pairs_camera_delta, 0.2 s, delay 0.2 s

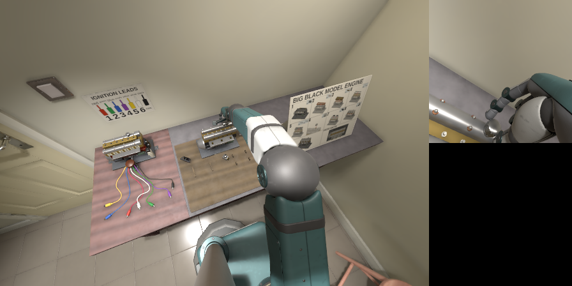R 54 -113 812, -3 49 87, -11 -87 48, 1, tips 1 36 125, 29 59 125, 6 45 76. Base. Head 71 60. Camera 1709, 0 -50 -87

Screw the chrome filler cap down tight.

position x=+0 y=+0 z=+0 rotation rx=-0.1 ry=-0.1 rz=-0.1 grip=-1 thumb thumb_x=+6 thumb_y=+4 thumb_z=+0 index index_x=-5 index_y=-3 index_z=-1 middle middle_x=+0 middle_y=+0 middle_z=-1 | base forward=+0 left=+0 turn_left=+0.0 | head pan=-0.2 tilt=+0.0
